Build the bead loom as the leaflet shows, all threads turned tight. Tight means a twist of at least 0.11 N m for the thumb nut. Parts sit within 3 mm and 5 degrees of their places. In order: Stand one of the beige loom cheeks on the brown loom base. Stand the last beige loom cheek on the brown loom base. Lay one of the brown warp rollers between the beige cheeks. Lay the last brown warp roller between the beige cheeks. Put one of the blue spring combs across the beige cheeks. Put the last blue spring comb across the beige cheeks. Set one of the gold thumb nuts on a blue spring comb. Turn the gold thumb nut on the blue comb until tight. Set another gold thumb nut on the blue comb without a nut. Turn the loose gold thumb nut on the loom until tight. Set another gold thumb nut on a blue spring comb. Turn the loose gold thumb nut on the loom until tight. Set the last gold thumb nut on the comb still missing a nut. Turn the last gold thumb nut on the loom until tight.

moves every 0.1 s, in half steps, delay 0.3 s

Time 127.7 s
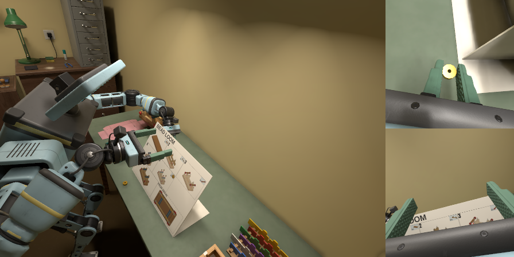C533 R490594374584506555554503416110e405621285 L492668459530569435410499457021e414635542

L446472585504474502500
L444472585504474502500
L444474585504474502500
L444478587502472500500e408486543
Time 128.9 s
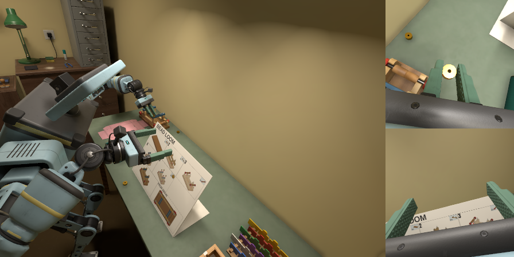C533 R490593374584506555554503416110e405621285 L454652516562572467453501412021e354628570

L440502589498472496500
Re500498500 L440504589498472494500e405522475
L440506589498474494500e408526468
L444510585498476494500e416526466
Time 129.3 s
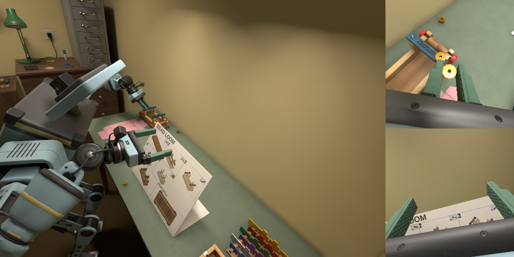C533 R490594374584506555554503416110e405621285 L441652535570569481473501404021e331632567

L450516577498476494500
L468526548498484496500
L487532519
L498522504
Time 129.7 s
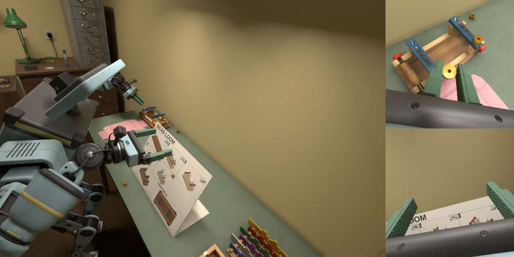C533 R490594374584506555554503416110e405621285 L429654554576565493492499400021e312637560

hold
hold
hold
L510500498
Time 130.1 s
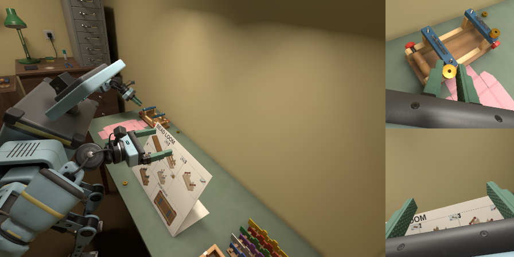C533 R490594374584506554554503416110e405621285 L427659556576565495494499400021e309637558

L520500495
L532500494500500498500
L536500494
L526506495
L512512497
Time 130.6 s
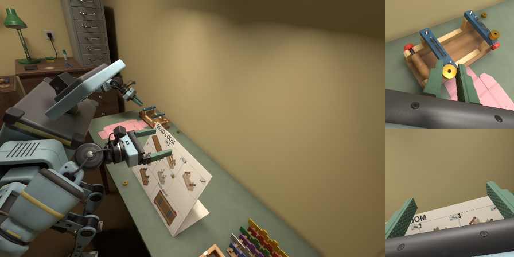C533 R490594374584506554554503416110e405621285 L430659555576564495494499400021e313636560

L504516500
L500518500
L500514500
L500510500
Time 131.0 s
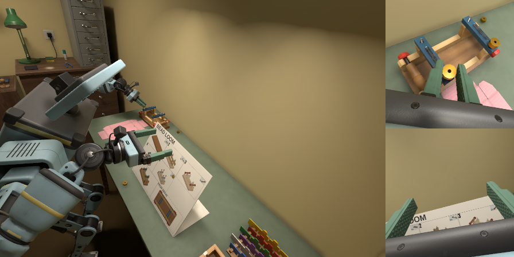C533 R490594374584506554554503416110e405621285 L435660555577564495494499400021e316635562

hold
hold
hold
L500502500500500500511
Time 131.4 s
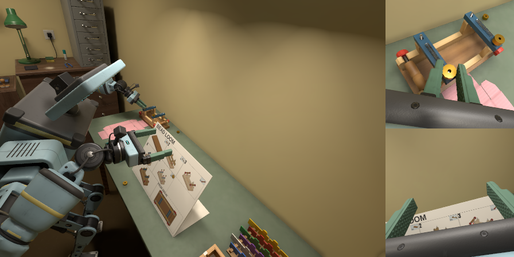C533 R490593374584506554554503416110e405621285 L435663555577564495494499400021e316635562

hold
hold
hold
L500500500500500506500
L500500500501500518500
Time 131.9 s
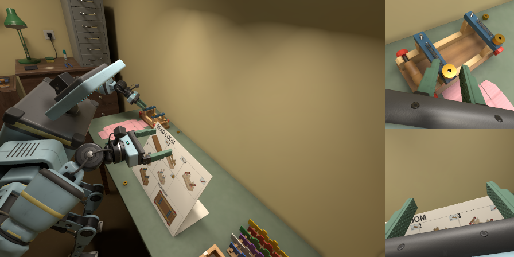C533 R490594374584506554554503416110e405621285 L435663555577564495494499400032e316635562

L500500498504500532500
L500502498504500548500
L498502500503500556500
L498500498503500558500
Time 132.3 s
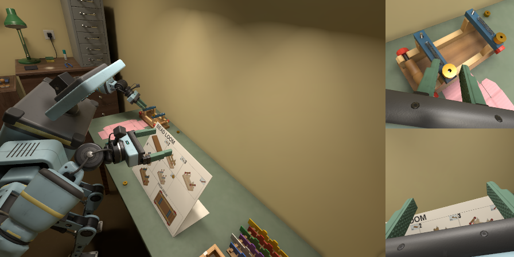C533 R490593374584506554554503416110e405621285 L434663555571571495494499400032e321634564

L496496498503500558500
L494494498505500560500
Re500502500 L494494498505500552500e596478501
L496496498504500540500
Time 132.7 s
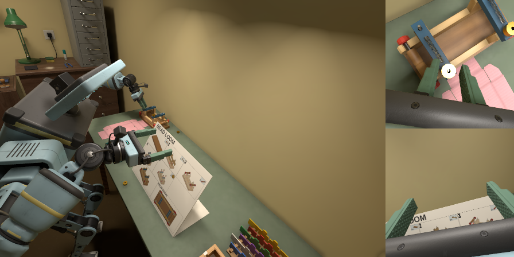C533 R490594374584506554554503416110e405621285 L434664555541591497494499400032e337630568

L498496500501474524500
L498500500498428510500
L500502502500398502500
L500502500500390500500
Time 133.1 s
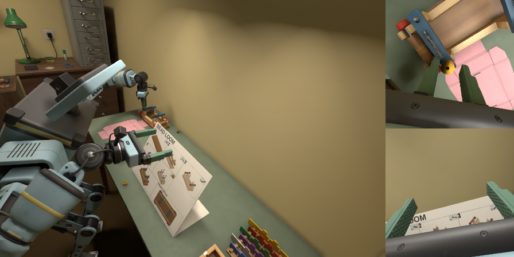C533 R490594374584507554554503416110e405621285 L433662554502600500496500400032e359626569

L500500500500388500500e498496498
L500500500502386500500
L500500500502386500500
L500500500500388498500
